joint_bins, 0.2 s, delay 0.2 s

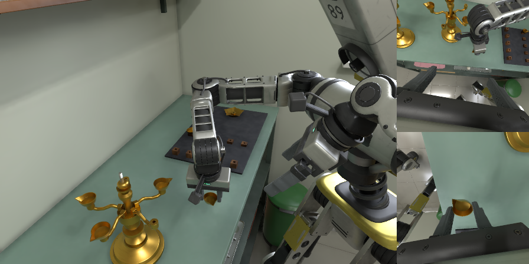R joints 85 33 -93 106 -92 101 13, 384 -152 101, -14 -24 -96, 86 -50 0, 40. L joints 115 46 -76 137 -81 74 -132, 313 47 326, 37 -43 -82, -76 -65 -1, 110. Torso joints 416. Base. Camera 593 381 665, -27 -81 -52, -94 34 -3

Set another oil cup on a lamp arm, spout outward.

146 106 123 92 135 129 81 2 128 128 128 128 128 128 128 255 128 128 128 128
